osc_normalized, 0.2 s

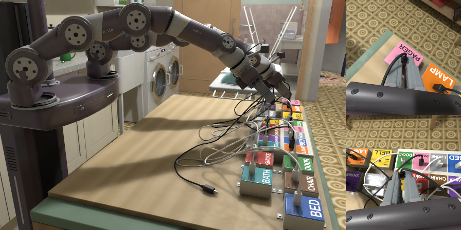R 699 123 133, 68 18 -71, 26 -96 0, 12. L 762 397 77, 63 34 -70, 48 -88 0, 12. Base. Camera 701 -860 390, -30 90 -32, 95 32 0

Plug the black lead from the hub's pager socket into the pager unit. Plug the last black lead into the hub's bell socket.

[-0.002, 0.003, -0.162, 0.000, 0.000, 0.000, 1.00, -0.007, -0.003, -0.005, 0.000, 0.000, 0.000, 1.00, 0.000, 0.000, 0.000]
